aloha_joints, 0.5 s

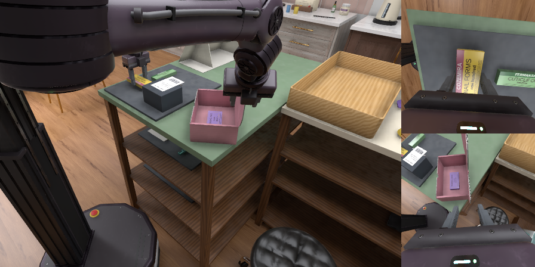R joints 91 42 -98 89 -52 19 61, 566 -74 218, 9 57 -82, 99 -15 1, 45. L joints 82 109 -123 124 -53 -19 52, 210 427 43, 0 0 -100, 71 70 0, 54. Torso joints 850. Base. Camera 417 -625 544, 6 79 -61, 100 -6 1
[1.426, 1.906, -2.141, 2.157, -0.924, -0.325, 0.902, 0.49, 1.585, 0.737, -1.709, 1.549, -0.909, 0.338, 1.057, 0.40, 0.850, 0.000, 0.000, 0.000]

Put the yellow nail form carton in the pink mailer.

[1.467, 1.814, -1.822, 2.315, -1.291, -0.213, 1.116, 0.45, 1.584, 0.731, -1.711, 1.538, -0.909, 0.342, 1.053, 0.40, 0.850, 0.000, 0.000, 0.000]
